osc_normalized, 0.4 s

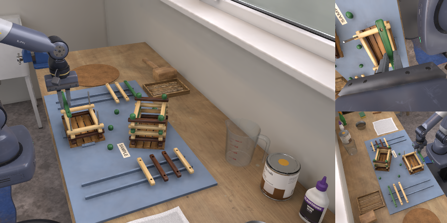R 326 47 160, 0 0 -100, -100 0 0, 15. Base. Camera 237 -1071 794, 36 77 -53, 91 -41 2

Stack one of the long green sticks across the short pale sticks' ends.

[0.001, 0.003, -0.178, 0.000, 0.000, 0.000, 1.00, 0.000, 0.000, 0.000]
